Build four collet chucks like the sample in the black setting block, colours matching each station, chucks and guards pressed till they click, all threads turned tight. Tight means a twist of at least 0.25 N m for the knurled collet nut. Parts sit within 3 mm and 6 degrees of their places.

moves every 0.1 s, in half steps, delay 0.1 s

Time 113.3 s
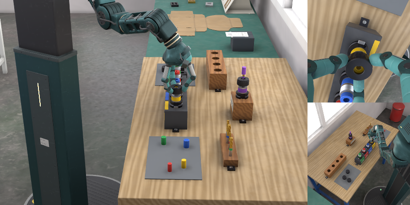C526 R519683659499600501407499536037t500473651i524514651m478513652e460635714

R501498502498496501500t500499500i501500500m499500500
R498500501500440500500i501500500
R498500501501406502500
R500500500501396502500
R500500500502394499500
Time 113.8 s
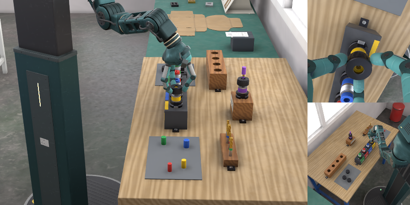C526 R518683659499600500402499519041t500471652i525515652m476514652e460634713

R500500500504392498500t500501499
R500500500504412498500t500501500i498499499m502499499
R501498502502452499500t500509498i487492495m513492495
R498498501500502500500t500517494i477487489m524486488
R500498500500550500500t500521491i472484485m528484484
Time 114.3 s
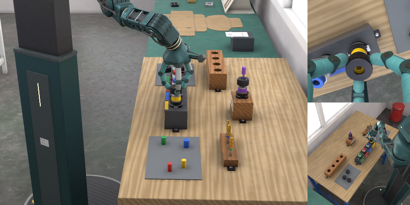C526 R519683659500600500418500443039t500472651i524514651m476514652e465619702

R500498500500582500500t500517493i476486488m524486487
R500498500500598500500t500514494i480489490m520488489
R500500500500604500500t500512495i483490492m517490491
R499498503498606501500t500510496i486492494m515491493
R499498503497596499500t500507498i490494496m510494496
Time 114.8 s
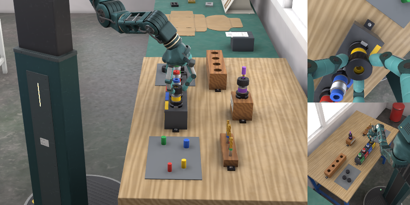C526 R519683659500600501401500511037t500473651i523513651m477513651e460632712

R501498502499560498500t500502499i497498499m503498499
R501500502500514500500t500499500i500500499m499500500
R498500501501458502500i501500500
R498500501501414502500t500499500m499500500
R500500500500396500500
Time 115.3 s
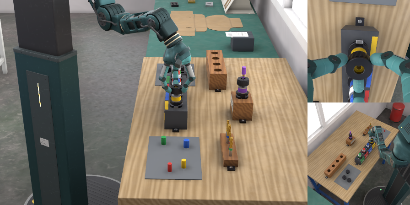C526 R518683659500600500409500542041t500471652i525515652m476514652e460636715

R500500500502392499500
R500500500502392499500
R500498500502402499500t500501501i501501501
R500498500502440499500t500504499i494497498m506496498
R500498500500486500500t500512496i483490493m516491493
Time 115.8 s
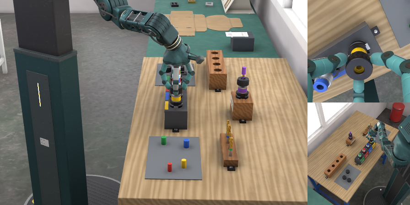C526 R518683659500600500414500449042t500471652i526515652m476514652e464621703

R500500500500538500500t500518492i475486487m525486487
R500500500500576500500t500514495i481489491m519489491
R500500500499596498500t500511496i484491493m517490492
R500500500497604499500t500509497i486492494m514492494
R500500500498606501500t500508497i487493495m513493495
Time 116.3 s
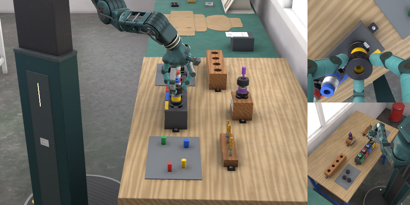C526 R518683659500600500401500485037t500473651i524514651m478513651e461629708

R500500500500604500500t500507498i490494496m510494496
R500498500499574498500t500503499i496497498m505497498
Rt500499500i500500499m500500499
R498500501498472501500i501500500m499500500
R498500501501422502500t500499500i501500500m499501500
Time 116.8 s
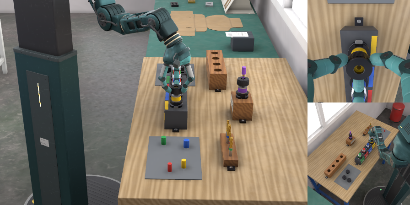C526 R519683659500600500416500554039t500472652i525514652m477513652e460636717

R500500500501398502500
R500500500502394499500
R500500500502396499500
R500498500502398499500i500500501m500500501
R501498502502426499500t500501500i499499500m502499500
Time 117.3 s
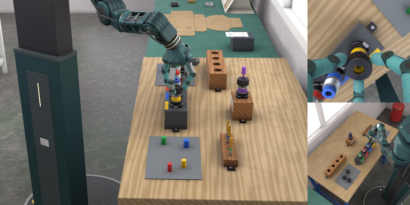C526 R518683659499600500404499472042t500470652i526515652m476514652e462627707

R500498500502466499500t500509497i488493495m512493495
Rt500517494i478487490m522487489
Rt500517493i478487489m522487488
Rt500513495i481489491m518489491
Rt500511496i484491493m515491493
Rt500508497i487493495m512493495
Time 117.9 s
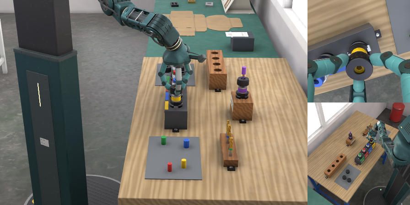C526 R518683659500600500419500441037t500474651i524514651m478513651e465618701

R500498500498528501500t500507497i489493495m511494495
R500498500498566501500i489494496m510494496
R500498500499590498500t500507498i490494496
R500500500499600498500
R500500500498604501500
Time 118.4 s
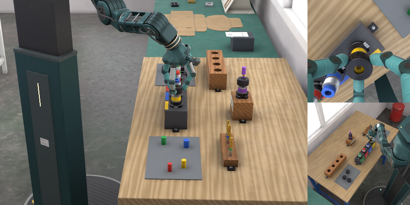C526 R518683659500600500401500488038t500473652i524514652m477513652e462628707

R500498500498606501500
R500498500499586498500t500504499i494497498m506497498
R498498501499548498500t500501500i499500500m501500500
R498500501500496500500t500499500i501500500m499500500
R498500501501440502500t500499500i501501500m499501500
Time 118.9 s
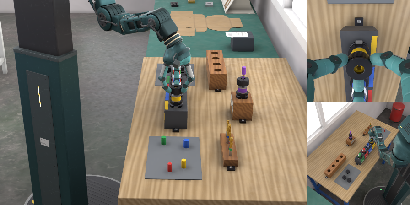C526 R519683659500600500416500554040t500472652i525515652m477513652e460637717

R498500501501406502500t500499500
R500500500500394500500
R500500500502394499500t500500499
R500500500502396499500
R500500500502414499500t500499500
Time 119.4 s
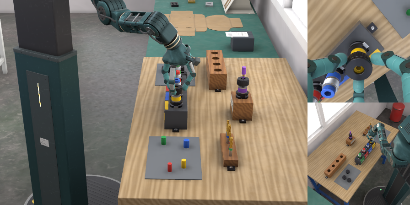C526 R518683659499600500405499470042t500471652i526515652m475514652e462628708

R501498502502450499500t500505499i493496498m508496497
R500498500502496499500t500513496i483490493m517490492
R500500500500546500500t500521492i474485487m526485486
R500498500498582501500t500517493i478487489m524486488
R500498500498598501500t500514494i482489491m520489490
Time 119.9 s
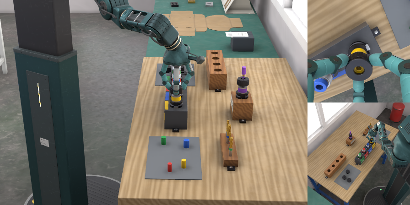C526 R518683659500600500407500462037t500473651i523514651m478513652e464622704

R500498500500604500500t500511496i485491494m516491493
R498498501499608498500t500509497i488493495m513493494
R498498501497600499500t500506498i491495497m509495496
R501498502497564499500t500502499i497498499m503498499
R501500502500518500500t500500499i500500499m500500499
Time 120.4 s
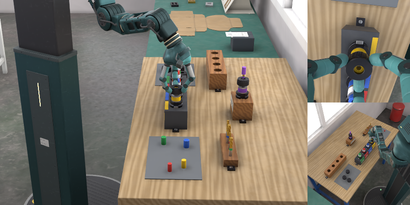C526 R519683659500600500414500551038t500473652i524514652m477513652e460636716

R498500501501462502500t500499500i501500500m499500500
R498500501501416502500t500499500m499501500
R500500500500396500500
R500500500502394499500
R500500500502394499500
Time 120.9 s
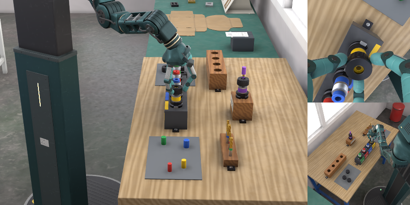C526 R518683659499600499400499497042t500471652i526515652m475514652e461632712

R500498500502400499500i499499500
R501498502502434499500t500505499i493496498m507496498
R500498500502478499500t500512496i484491493m516491493
R500500500500530500500t500518493i476486488m523487488
R500500500500570500500t500514494i480488490m520489490
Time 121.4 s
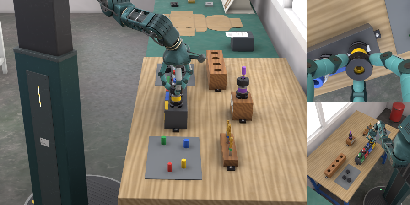C526 R519683659500600500417500445038t500473651i524514652m477513652e465619702

R500498500500592500500t500511496i484491493m516491493
R500500500500602500500t500509497i486492494m514492494
R498500501498606501500t500508497i487493495m512493495
R498498501497606499500t500507497i489493495m511494495
R501498502499580498500t500504499i495497498m505497498
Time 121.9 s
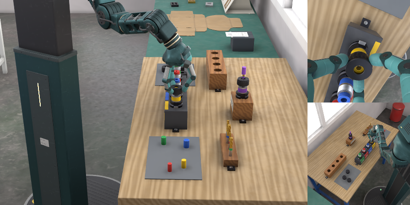C526 R519683659499600500405499531038t500473651i524514652m477513652e460634713

R501500502499540498500t500501500i499500500m501500500
R498500501500484500500t500499500i501500500m499500500
R498500501501430502500t500499500i501500500m499501500
R500500500501402502500
R500500500500394500500
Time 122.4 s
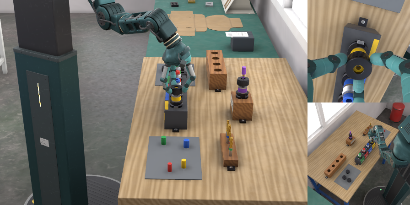C526 R518683659499600500403499524042t500470652i526515652m476514652e460635715

R500500500502394499500
R500500500502396499500
R500498500502420499500t500502499i497498499m503499499
R500498500502460499500t500509497i487493495m512493495
R500498500500508500500t500516494i479488490m520488490
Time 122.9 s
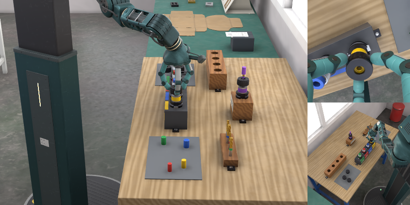C526 R518683659500600500418500443041t500472651i525515652m476514652e465620702

R500498500498556501500t500517493i477487488m522487488
R500498500497586499500t500515494i480488490m520489490
R500498500499600498500t500513495i482489492m517490492
R500498500500604500500t500512496i483490493m516491493
R500498500498606501500t500511496i484491493m515491494
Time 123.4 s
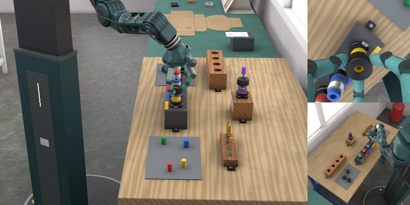C526 R518683659500600501400500504037t500473651i524514652m478513651e461631710

R500498500497594499500t500508498i489494496m510494496
R500498500499556498500t500502499i498499499m503498499
R500498500500520500500t500499500i501500500m500500499
Ri501501500m499501500
R498500501t500498499i501501499m499501499
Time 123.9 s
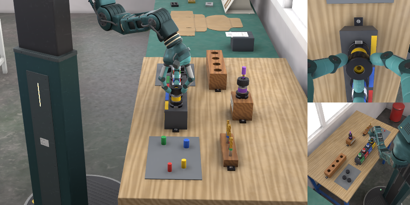C526 R519683659500600500417500556040t500471652i525515652m476514652e461636717

Rt500498500i502501500m498501500
Rt500497500i502501500
Ri502501500m498501500
R500500500i502501500m497502500
R500502500t500498501m497502501
Ri502501501
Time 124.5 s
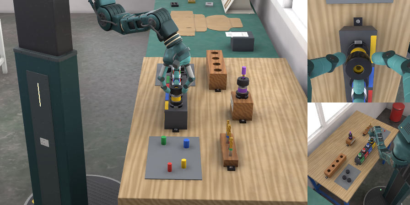C526 R518683659500600500417500555047t500468652i528516652m473515651e461636717

Rm498501501
Rt500499500
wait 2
R500486500
R500468500t500499500i501500500m499501500
R505456509500498500500
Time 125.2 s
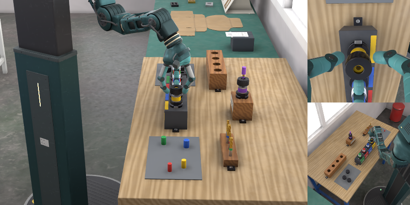C526 R518682659500600500417500555052t500466652i530517653m471517653e461636717

R511454524500492500500
R524466548500486500500
R535484572500480500500
R543502586500478500500
R546514591500476500500
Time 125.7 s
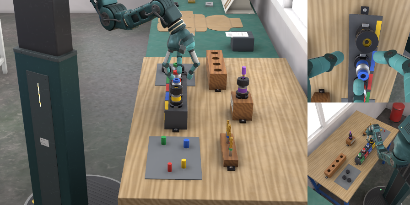C526 R523673668500600500412500547054t500465652i530517653m470517653e463637720

R546522591501476502500
R543526590501476502500
R539528591502476499500
R533530594502476499500
R528530596502476499500
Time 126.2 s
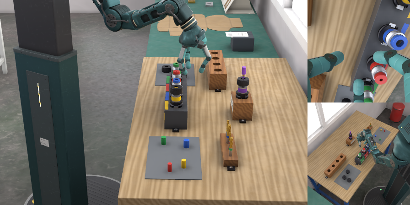C526 R535679693500600500403500526054t500465652i530517653m470517653e465642732

R519530597500476500500
R511530599500474500500
R504530598502476499500
R498530599502476499500
R491530599500476500500
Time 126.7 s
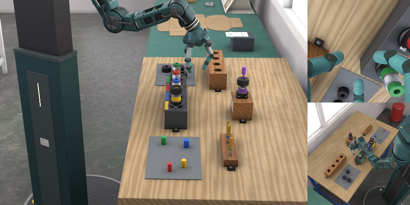C526 R539687720500600500400500503054t500465652i530517653m470517653e463647744

R483528598500476500500
R481528597502476499500
R478530597502476499500
R478530597500476500500
R479532589500476500500
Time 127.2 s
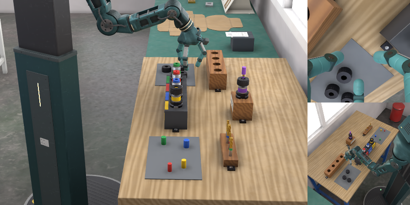C526 R535695747500600500402500480054t500465652i530517653m470517653e454653755

R479536582503478501500
R484538559503482501500
R493536536500486500500
R495524516
hold
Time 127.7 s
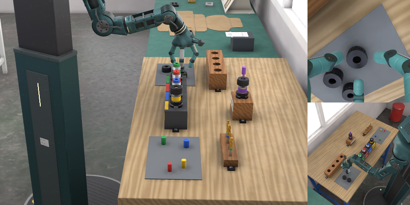C526 R530705765500600499407500462054t500465652i530517653m470517653e449655760

R500500500502500499500
hold
R500500500
R500514500
R502532499t500501500i498499500m501499500
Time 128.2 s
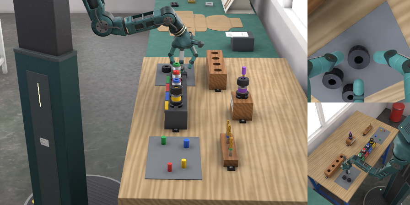C526 R530706766500600500408500462054t500465652i530517653m470517653e448655760

R500536500t500505500i495497500m504497500
R500526500
R500514500t500505500i495497500m504497500
R500506500t500505500i496498500m504497500
Rt500506498i492495497m508496497
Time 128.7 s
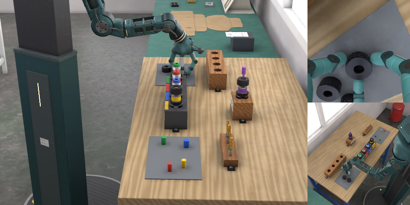C526 R530713766500600500408500462044t500470652i526515653m474515653e448655760

Rt500513495i482490491m517490492
Rt500515493i479488489m520489490
Rt500512495i483490492m516491493
Rt500514495i481489491m517490492
Rt500516493i479487489m519489490
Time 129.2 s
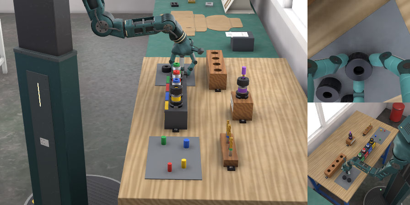C526 R530713766500600500408500462037t500473651i523513652m477513651e448655760

Ri478487488m520488489
Ri478487489m520489490
Ri478487488
R502498499t500517493i477486488m521488490
hold
Ri477486488
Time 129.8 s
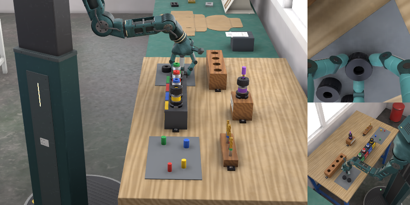C526 R530713766500600500408500462037t500473651i523513652m477513651e448655760

Ri478487488m520488490
hold
R500492500
R499474498500498500500t500516493i479487489m519489490
R501454493500496500500
R505432481500490500500
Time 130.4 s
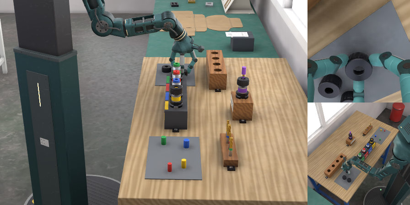C526 R530709766500600500408500461037t500473651i523513652m477513651e448655760

R512420464500486500500
R518424442501484502500
R524434423501484502500
R528448409501484502500i478486489
R527462405500484500500i479486489
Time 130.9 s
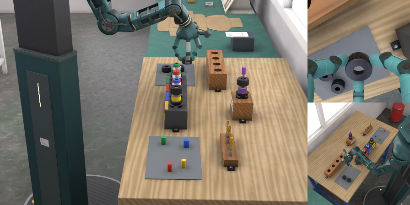C526 R535691751500600500414501449037t500473651i523513652m477513651e456652755

R526470401498484501500
R519474398498484501500
R507474398500484500500i479486489
R496476397500482500500i479486489
R485476399500482500500i479486489
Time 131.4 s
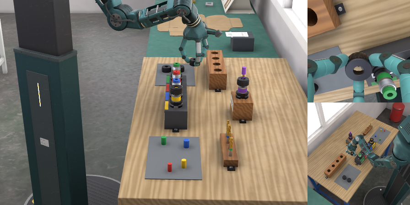C526 R540683724500600500423500436037t500473651i523513652m477513651e468643741

R474474403500484500500i479486489
R463474404500484500500i479486489
R455476406498484501500i479486489
R448478410498484501500i479486489
R447480413501484502500i479486489
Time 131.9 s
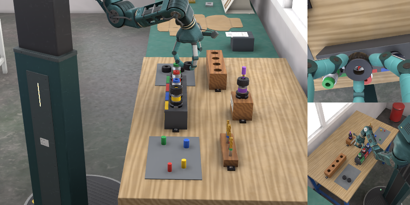C526 R531677697500600500434500424037t500473651i523513652m477513651e469636725

R449486421501484502500i479486489
R455496431498488501500i479486489
R469510453498490501500i479486489
R483516473i479486489
R492510490500498500500i479486489
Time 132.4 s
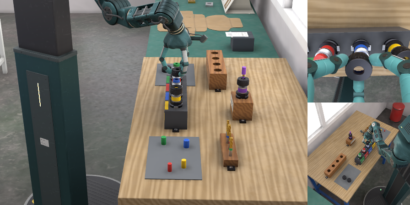C526 R520676679500600500444500417037t500473651i523513652m477513651e466630713

R499502498i479486489
Ri479486489
Ri479486489
R498500501i479486489
R498506501i479485489
R500514500i479485489
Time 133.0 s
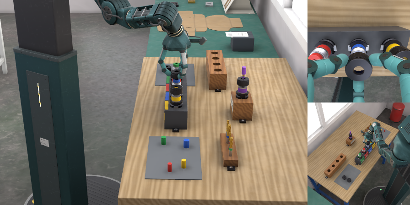C526 R519677678500600500444500417037t500473651i523513652m477513651e466629712

R500520500i479485489
R501520502i480485489
R500516500i480485489
R498510501i480485489
R500504500i480485489m519488490
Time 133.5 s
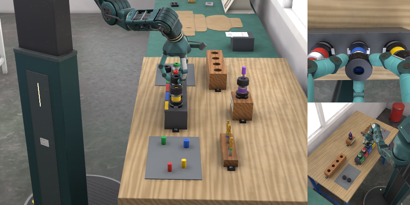C526 R519682678500600500444500417037t500473651i523513652m477513651e465630712

Ri479485489
Ri479485489
Ri479485489
R500500500500512500500i479485489
R500502500500548500500i480485489
R500502500500584500500i480485489
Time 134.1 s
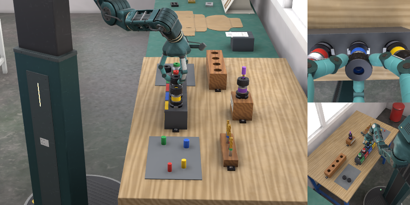C526 R519682678500600500442500419037t500473651i523513652m477513651e465630713

R500500500500600500500i480485489m520488490
R500500500500600500500i480485489
R500502500498600501500t500517493i480485489
R500500500498600501500i480485489
R500500500499600498500i480485489m519488490
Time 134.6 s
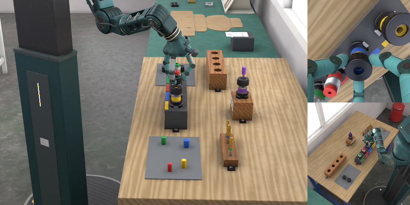C526 R519682678499600500400500492037t500473651i523513652m477513651e458641723

R500500500499590498500t500511496i486490494m513492494
R500500500500552500500t500503499i497497499m503498499
R500498500500506500500t500499500i501500500m499500500
R500500500499450503500t500499500i501501500m499501500
R500500500501410502500t500499500
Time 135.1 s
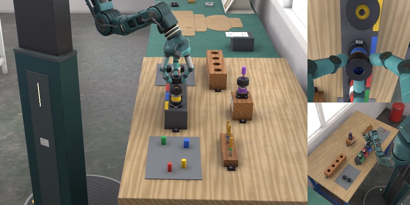C526 R520682678500600500412500548039t500472652i524514652m476514652e457645729

R500500500502394499500
R500500500502390499500
R500500500502392499500
R499498498502392499500
R500498500502392499500
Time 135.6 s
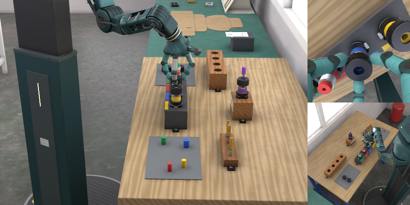C526 R519682678499600500409499458042t500471652i525515652m475514652e460638719

R500498500502406499500
R501498502502444499500t500507498i490494496m509495497
R500500500500492500500t500514495i481489491m518490492
R500500500499550503500t500517493i477487488m522487489
R500500500498592501500t500515494i480489490m519489490
